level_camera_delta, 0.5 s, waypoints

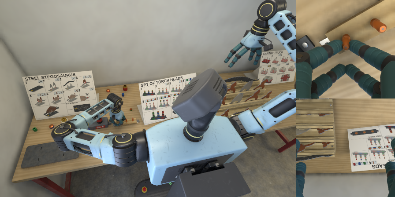R 453 390 614, 0 100 0, -98 0 -21, 112, tips 19 -66 131, 19 66 131, -19 66 131, -19 -66 131. L -159 873 578, 0 100 0, 95 0 -30, 5, tips 19 11 130, 19 -11 131, -19 -7 129, -19 6 129. Base. Camera 922, 3 74 68, 100 -5 0

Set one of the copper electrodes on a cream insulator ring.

R500500500500500500500 L500479500500499500495t500489495i500518491m500513493r500487493 B500500500
